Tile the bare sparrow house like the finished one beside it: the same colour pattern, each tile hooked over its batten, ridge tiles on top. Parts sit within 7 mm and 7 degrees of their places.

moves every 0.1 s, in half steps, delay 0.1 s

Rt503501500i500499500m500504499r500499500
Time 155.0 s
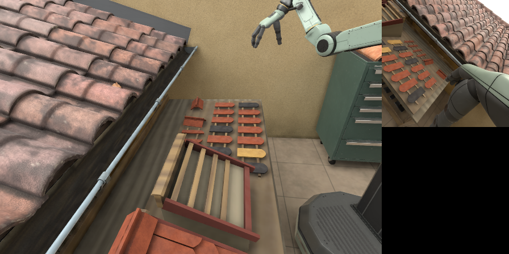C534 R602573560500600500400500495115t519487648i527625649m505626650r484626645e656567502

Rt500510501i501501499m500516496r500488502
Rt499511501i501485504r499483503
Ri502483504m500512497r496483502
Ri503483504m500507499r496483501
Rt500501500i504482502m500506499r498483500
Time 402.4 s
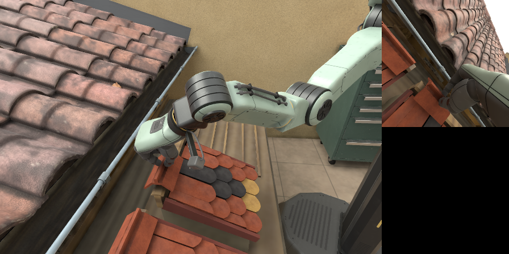C534 R472591354499594534402493517000t520544649i522568650m508554576r486552568e570570376

hold
hold
R498510500502502500500
R498520500
R498522500502502500500
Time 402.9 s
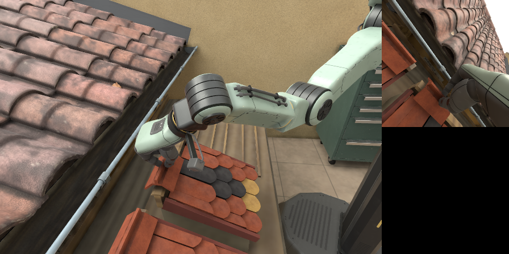C534 R472593354500594535402493518000t520544649i522568650m508554576r486552568e570570376

R499518502
R500514502
R500512502
R500506500
hold
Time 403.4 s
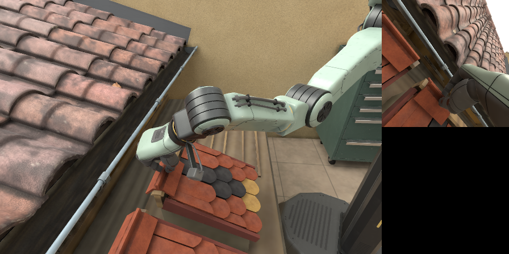C534 R471597354500593536402493519000t519544649i522568650m508554576r486552568e571571377

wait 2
R500502500t501509497i501491497
Rt500503499i500497499
Rt500499500i500501500
hold
Rt500499500i500501500
Ri500501500
Rt501497500i500503500
Rt501492500i499507500m500499503r500499503
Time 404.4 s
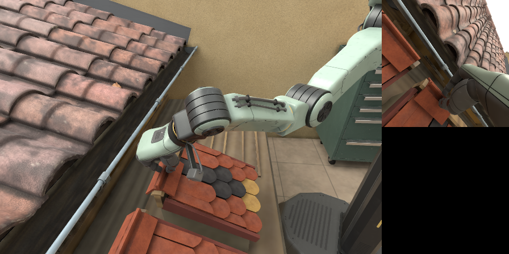C534 R471597354500593535402493519001t519542649i522570650m508554576r486552568e571571376

Rt501490500i499507500m500498505r500499506
Rm500499509r501499506
Rt500498500r501499507
Rm500501505r501499506
Rm500500503r500498505
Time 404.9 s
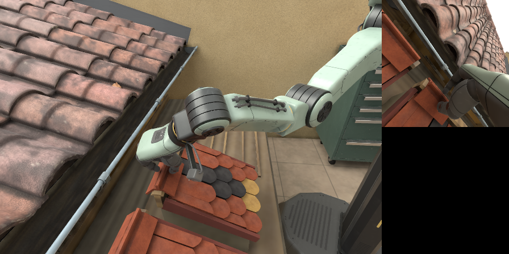C534 R471597354500593536402493519013t520533649i521578650m508552585r487550576e571571377

Rm500500503
Rm500500503
hold
Rm500500502
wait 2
R503476505500502500500t500501500i500499500
R504456518499506502500t500506499i501494499m500500499r500500499
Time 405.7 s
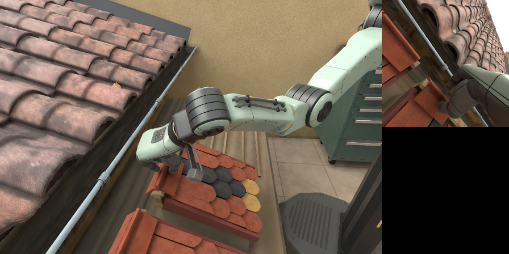C534 R471597354500593536402493519012t520534649i521578650m508552590r487548579e571571376

R507454550497512503500t500501500i500499500m499500500r500500501
R511470584497516503500t500505499i500495499m500500499r500501500
R509484603495520505500t499498500i499502500m500500501r500500501
R509498611496524507500
R511508610496528507500t500498501
